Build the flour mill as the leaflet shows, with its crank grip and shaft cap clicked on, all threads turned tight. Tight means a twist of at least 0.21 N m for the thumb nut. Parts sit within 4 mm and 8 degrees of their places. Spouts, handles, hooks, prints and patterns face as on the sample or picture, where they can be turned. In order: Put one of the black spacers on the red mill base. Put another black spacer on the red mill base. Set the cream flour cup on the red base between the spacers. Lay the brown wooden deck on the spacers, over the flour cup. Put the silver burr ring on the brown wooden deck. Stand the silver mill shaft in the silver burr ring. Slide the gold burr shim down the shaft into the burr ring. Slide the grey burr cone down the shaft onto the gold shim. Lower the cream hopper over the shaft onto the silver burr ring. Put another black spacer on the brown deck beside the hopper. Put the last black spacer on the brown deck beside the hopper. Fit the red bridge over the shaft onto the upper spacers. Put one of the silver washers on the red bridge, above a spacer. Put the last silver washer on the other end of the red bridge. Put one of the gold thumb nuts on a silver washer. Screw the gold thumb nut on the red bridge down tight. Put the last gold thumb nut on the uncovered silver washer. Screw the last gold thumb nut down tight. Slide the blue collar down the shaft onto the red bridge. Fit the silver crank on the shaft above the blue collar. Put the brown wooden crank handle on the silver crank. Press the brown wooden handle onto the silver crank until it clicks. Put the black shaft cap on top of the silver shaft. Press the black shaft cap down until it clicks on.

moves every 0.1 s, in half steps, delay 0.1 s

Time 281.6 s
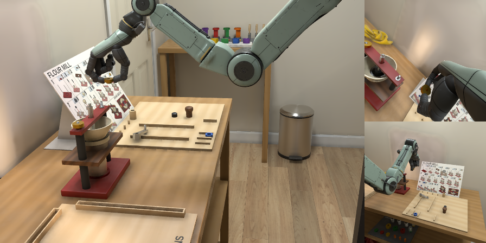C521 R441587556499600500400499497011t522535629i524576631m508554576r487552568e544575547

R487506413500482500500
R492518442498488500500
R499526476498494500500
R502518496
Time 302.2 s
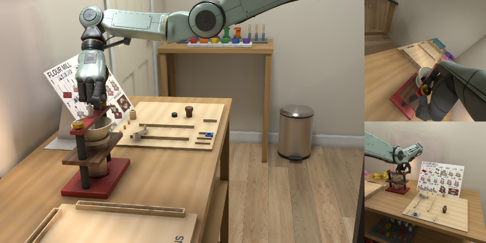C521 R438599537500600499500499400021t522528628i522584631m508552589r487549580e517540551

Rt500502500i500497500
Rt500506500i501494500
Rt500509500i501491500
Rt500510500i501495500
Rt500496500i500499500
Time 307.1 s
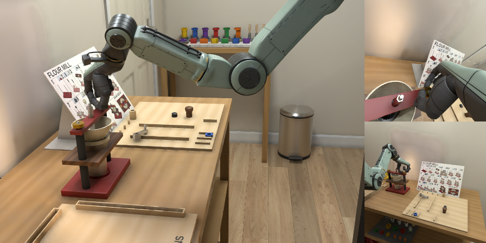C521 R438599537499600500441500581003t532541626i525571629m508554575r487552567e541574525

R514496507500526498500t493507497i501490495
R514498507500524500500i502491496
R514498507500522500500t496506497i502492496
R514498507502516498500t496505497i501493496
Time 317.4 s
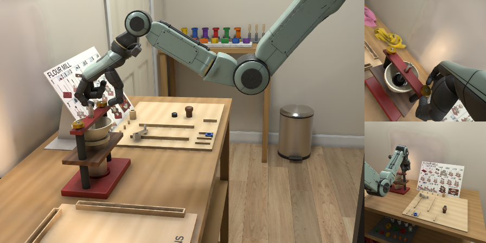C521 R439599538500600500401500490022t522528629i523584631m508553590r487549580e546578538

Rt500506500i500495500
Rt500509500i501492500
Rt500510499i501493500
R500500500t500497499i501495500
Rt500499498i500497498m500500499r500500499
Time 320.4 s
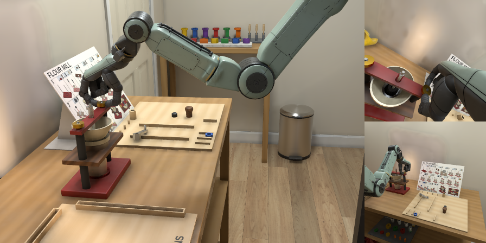C521 R439599538500600500406500535010t520535628i525575630m508554576r487552567e547579532

hold
Rt507515493
R500500500500508500500
R500500500500514500500
R500498500500522500500
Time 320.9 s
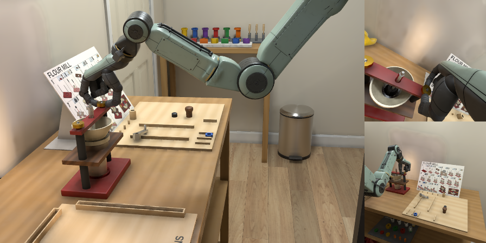C521 R439599538499600500407499538010t520535628i525575630m508554576r487552567e547579531

R500498500500526500500
R500500500500524500500
R500500500500518500500
R500498500500512498500
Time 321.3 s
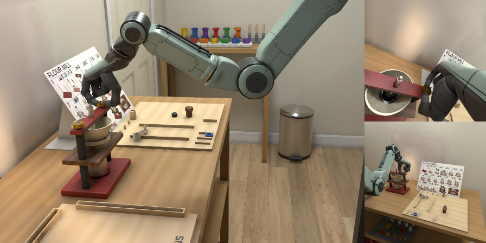C521 R440599538499600500415499552010t520535628i525575630m508554576r487552567e546578529

hold
hold
R500500500500508500500
R502500500500516500500
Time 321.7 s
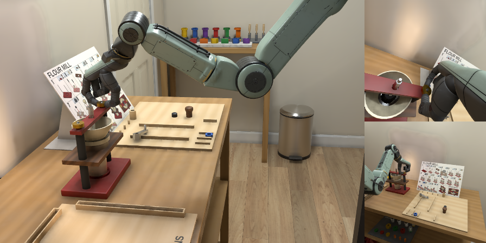C521 R440599537500600500417500556010t519535629i525575630m508554576r487552567e545578529

R502500500500522500500t509515493
R502500500500528500500
R502500500500526500500
R502500500502520500500
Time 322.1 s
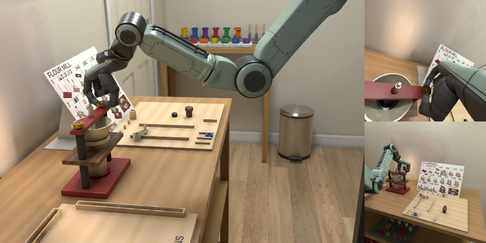C521 R440599537499600500426500567010t519535629i525575630m508554576r487552567e544577527

hold
R500500500500506500500
hold
Rt511516493
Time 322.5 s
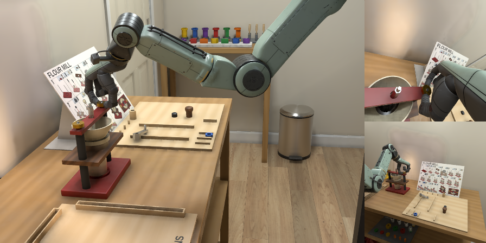C521 R440599537499600500431499572010t519535629i525575630m508554576r487552567e543576526

Rt511518491i502482491
R500500502500510500500t511519491i502481491
R500500500500516500500t511520490i502481490
R500500500500522498500
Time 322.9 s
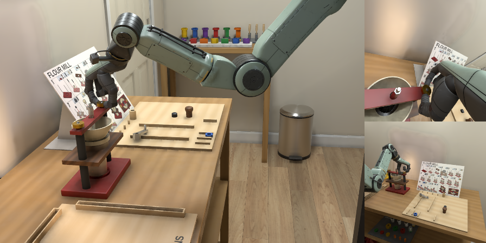C521 R440599537499600500433499575010t519535629i527575630m508554576r487552567e543575526

R500500500500526498500i500480490
R498500498500524500500t511520490i498480489
R500500498500520500500
R500498500
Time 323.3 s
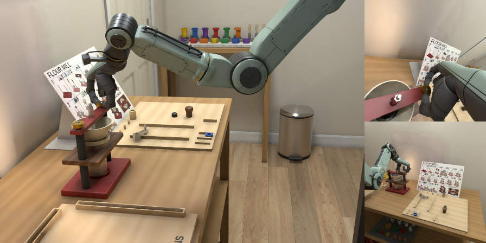C521 R440599537499600500445500584010t519536628i530575630m508554576r487552567e540573524

hold
Rt513520490i497479488
R498500498500504500500
hold
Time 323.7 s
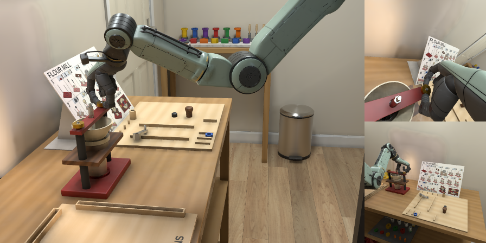C521 R440599537499600500447500585010t519536629i529575630m508554576r487552567e540573524

Ri500480490
Rt503517492
Rt502516493i499484491
R502498502500508500500t501515494i496484491
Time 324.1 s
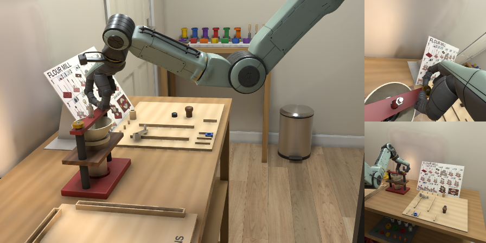C521 R440599537499600500448500586007t531537628i532572629m508554576r487552567e539572523

R502498502500514500500t500514494i497485491
R508498502500520500500t499512495i500488494
R512496501500524500500t495510497i500488496
R512496501500522500500t494507499i500491498
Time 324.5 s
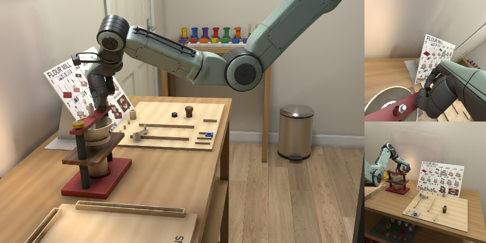C521 R439599537500600500459500591000t533543626i525569628m508554576r487552567e537570523

R510498501500516500500t494505499i501492498
Rt494502499i501495498
Rt494501499i500496498
R508500502t494500499i500498498
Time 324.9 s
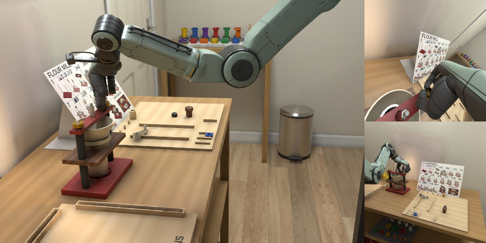C521 R439599537500600500467500595001t529541628i525569630m508554576r487552567e535568521

Rt494499499i500499499r500500501
Rt495499500m500499502r500499502
R508500502500500500500t495499500i500499500m500499504r500498504
Rt496499500i500500501m500499505r500498504
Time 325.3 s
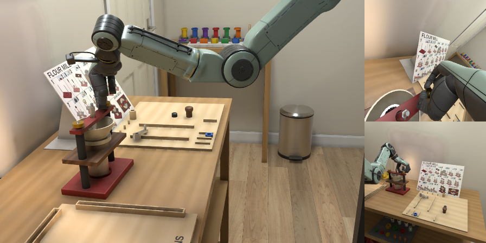C521 R439599537500600500468500595003t527539628i524569630m508553577r487551568e535568521

R506500502t498499500i500501500m500500501r500500501
R504500502t500501500i500500499m500500498r500501498
R502502502t501500499m500501496r500501497
Ri500501500r500501498
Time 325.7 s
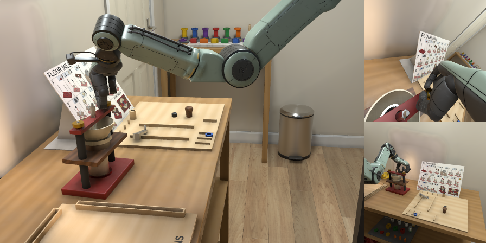C521 R440599537500600500468500595004t527538628i524570630m508553578r487551570e535568521

R500500500t500499500
R498500500t499499500i500502500
Rt499495501i499504500
Rt497491501i499509500m500499506r500498505
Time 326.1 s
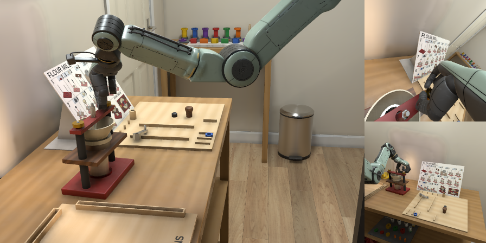C521 R439599537500600500468500595006t527537628i524572630m508554576r487552568e535567521

Rt496489501i498512500m500498509r500497508
Rt497492501i499510500m500498509r500497508
Rt498497500i499506501m500500506r500499506
Rm500501504
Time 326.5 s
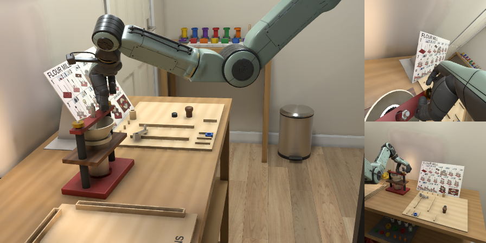C521 R439599537500600500468500595023t523526629i523584630m508551586r487548577e535567521

Rr500500502
Rm500500502
hold
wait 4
R500482500t500501500i500499500
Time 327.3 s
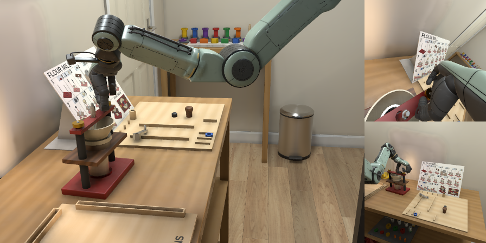C521 R439599537500600500467500595024t522526629i522586631m508552590r487548579e535567521

R502466502t500503499i501497499m500500499
R523460513498492502500t500502500i500498500m500501500
R546464525496484502500t500502499i500498499
R562494538494478504500t500501500i500501500
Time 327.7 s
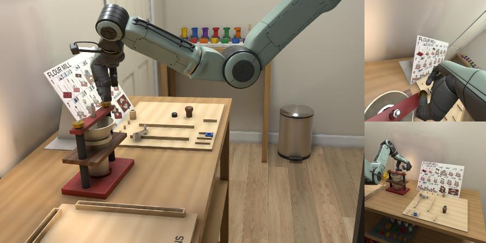C521 R442592539499600499463500593021t523528629i523583630m508553589r487548579e535568522

R573526546494472504500i500501500
R579546549494470504500
R583552549492470504500t500499500
R585552549492468504500
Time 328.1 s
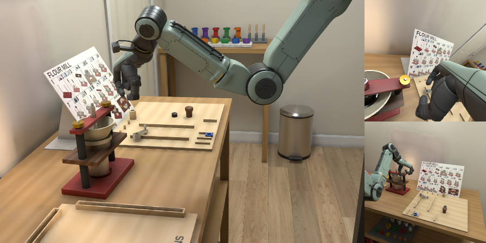C521 R459598548496600494445502583020t523529628i523584630m508553590r487548579e552583530

R585550551494468504500m500499500
R585550551494468506500
R583550551492470506500
R583550551492470504500
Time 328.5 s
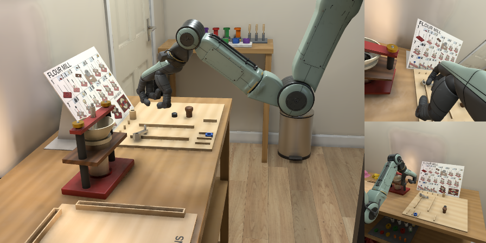C521 R478609559493599488425503566021t523528628i523584630m508552590r487548579e577594537

R583552549492468504500
R581550549494470504500
R579548549494470504500
R579548547494470504500
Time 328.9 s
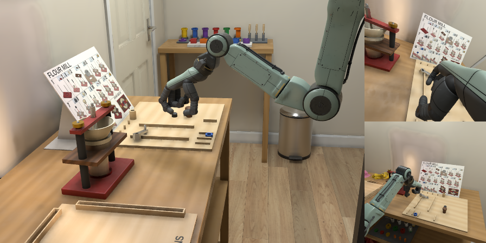C521 R496620570493598481412503547021t523528628i523584630m508552590r487548579e598599537

R577548545494470504500
R573548544494472504500
R567550542494474504500
R554550531496480502500
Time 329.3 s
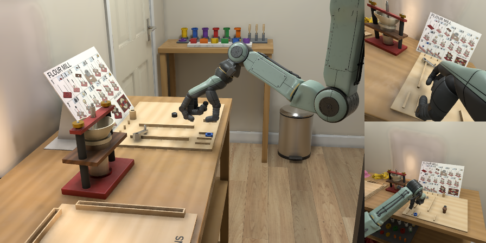C521 R513631580494597475403500526021t523528628i523584630m508552590r487548579e606599534

R529542516498488500500
R508530505
R500514502
hold
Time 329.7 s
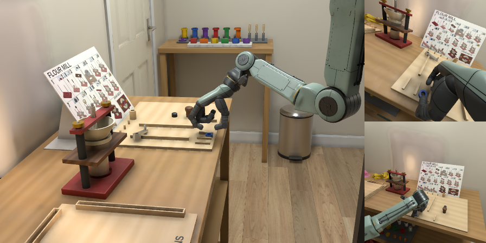C521 R518639583495596472402500518021t523528628i523584630m508552590r487548579e607599533

hold
hold
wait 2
R500512500
R500524500
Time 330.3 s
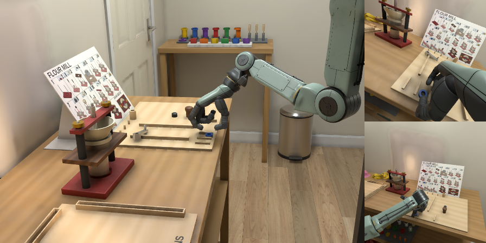C521 R518639583495596473402500518021t523528628i523584630m508552590r487548579e607599533

R500528500
R500526500
R502516500
hold
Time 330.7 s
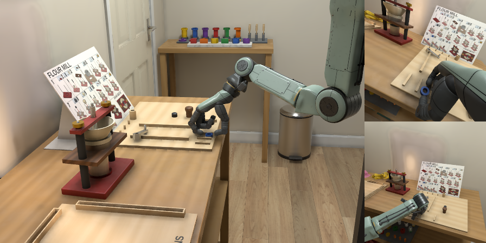C521 R518644583495596473402500518021t523528628i523584630m508552590r487548579e608599533

hold
R500502500t500501501i500499501
Rt499505501i500496501
hold
Ri500495500
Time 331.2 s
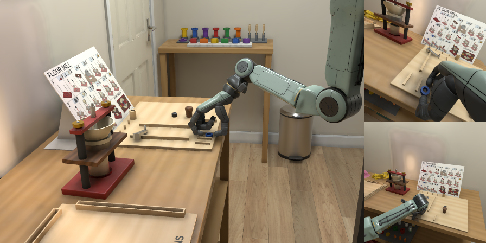C521 R518644583495596473402500518019t523530629i523583630m508552590r487548579e608599533

Rt500502500i501495500
Ri501495500
Rt500502500i501495500
Rt500503500i501495500
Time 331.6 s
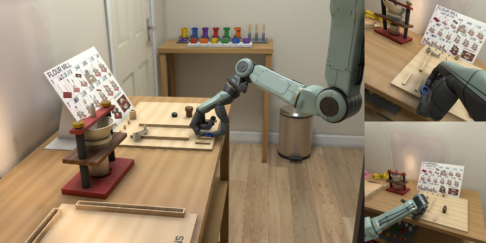C521 R518644583495596473402500518012t523533629i524577631m508552590r487548579e608599533

Rt500500499i500499499
Rt500503499i500497498m500500497r500500498
Rt501507497i501494496m500499496r500500496
Rt500507498m500500496
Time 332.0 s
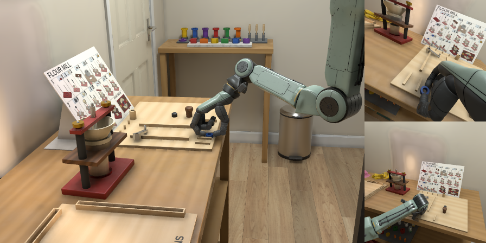C521 R518645583495596473402500518010t523535628i524574630m508552588r487548578e608599533

Ri501493497m500500496r500500496
Rt500505498m500500496r500500497
Rt500506498m500500496r500500497
Rm500500496r500501497
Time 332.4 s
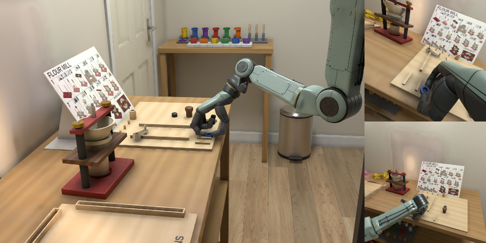C521 R518645583495596473402500518008t523536628i524575630m508552583r487548573e608599533

Rm500500496r500501497
R500500500m500500496r500501497
R500484500
R498464498t500504498i501494497m500501498r500501498
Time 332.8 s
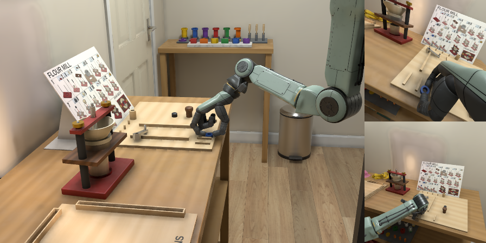C521 R518644583495596473402500518008t523536628i524575630m508552577r487549569e608599533

R485438491t500501499i501496499m500502499
R473420478t499500499i500497499r500502499
R452424461t499501499
R433438446t500502499i501495498
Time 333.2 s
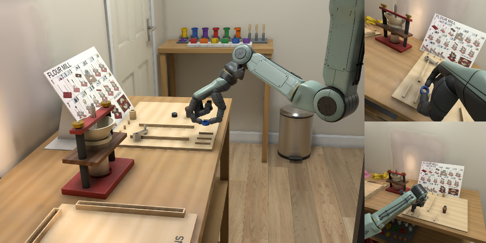C521 R514630579495596473402500519010t523535628i524575630m508554576r487551568e606599534

R426446440t500503499
R426446440t500504498i501494497
R426446440500498502500t500505497i501493497
R426446440t500506497
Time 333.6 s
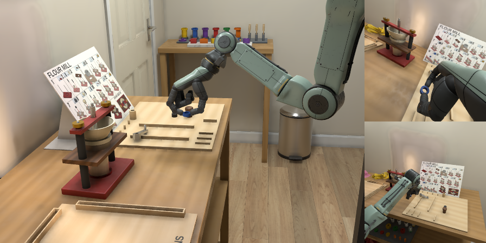C521 R498618566496596473402501518009t523536628i524574630m508554576r487552568e599599539

R426448440
R424448441
R424446441
R426446440498498500500
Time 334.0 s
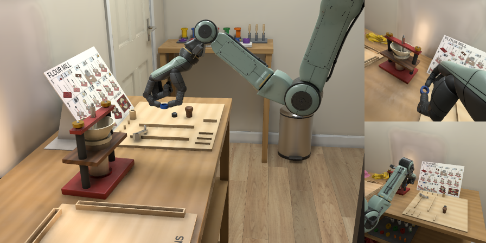C521 R481606553495596474402500518009t523536628i524575630m508554576r487552568e585596541

R428446440
R428448440
R426446440t500504498
R426446440t500503498i501494497
